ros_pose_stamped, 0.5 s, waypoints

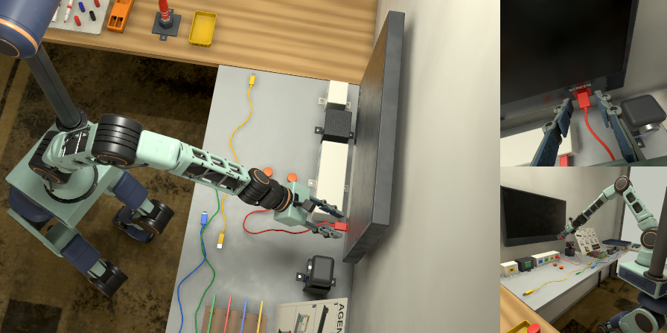R 704 279 202, 73 32 -61, 40 -92 0, 45. Base. Camera 735 -241 1721, -18 32 -93, 83 56 3
pose: {position: {x: 0.7038, y: 0.2788, z: 0.2024}, orientation: {x: -0.877, y: -0.184, z: -0.434, w: 0.090}}
gripper: {position: 0.0450}
base: {forward: 0.0000, left: 0.0000, turn_left: 0.000}

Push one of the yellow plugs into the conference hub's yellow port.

pose: {position: {x: 0.5807, y: 0.2211, z: 0.2258}, orientation: {x: -0.859, y: 0.071, z: -0.505, w: -0.038}}
gripper: {position: 0.0480}
base: {forward: 0.0002, left: 0.0001, turn_left: 0.000}
